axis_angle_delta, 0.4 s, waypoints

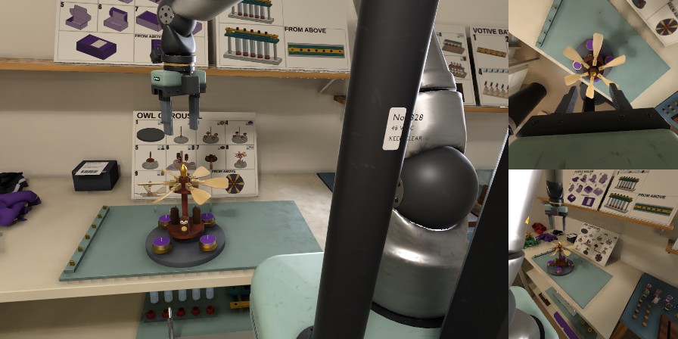R 415 331 1115, 0 0 -100, 66 -75 0, 60. Camera -304 291 1295, 92 -17 -36, -16 -99 4

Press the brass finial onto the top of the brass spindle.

position: 0.0 0.0 0.8; rotation: -0.71 0.70 -0.09 0.2
